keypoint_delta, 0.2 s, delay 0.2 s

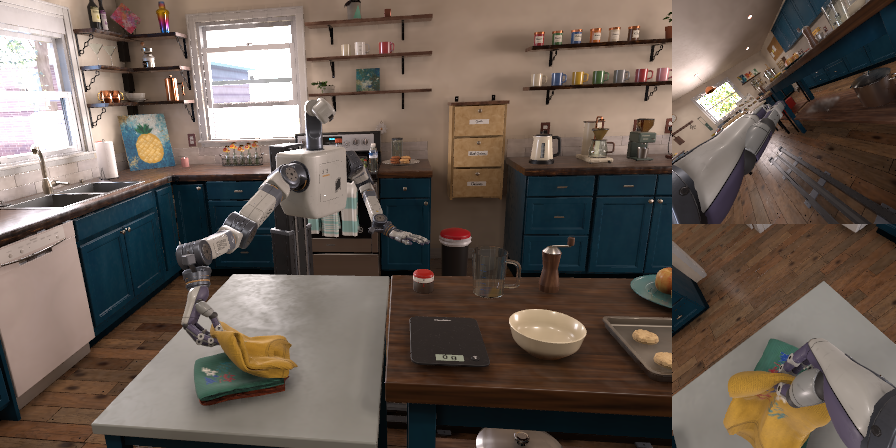R -310 552 997, 72 65 -27, -68 57 -45, 0, tips 14 40 124, 20 54 125, 4 54 125, -12 49 122, -28 51 109. L 312 710 1988, 34 87 -37, -66 50 56, 29, tips 56 -104 74, 27 -143 97, 5 -154 102, -18 -145 97, -40 -123 85. Base. Camera 1481, -1 27 96, 100 4 0

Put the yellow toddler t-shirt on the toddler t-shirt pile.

R493500498498503499497502498t502516494i500490496m500496498r500500500l500500500 L500500500t500500500i500500500m500501500r500500500
